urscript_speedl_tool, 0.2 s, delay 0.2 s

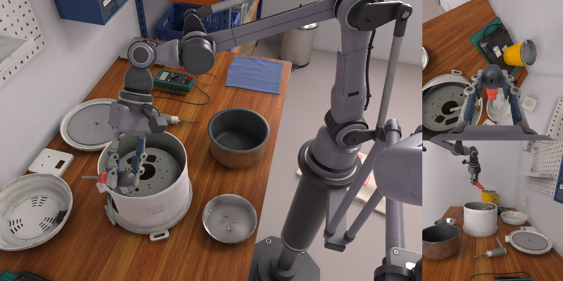R -170 543 385, -19 79 -58, -75 -51 -43, 34. Camera 868, 0 75 66, 100 0 0

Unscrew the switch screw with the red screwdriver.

speedl(in_tool([-0.006, 0.069, -0.089, -0.21, 0.20, 0.61]), a=5)
rq_move(255)
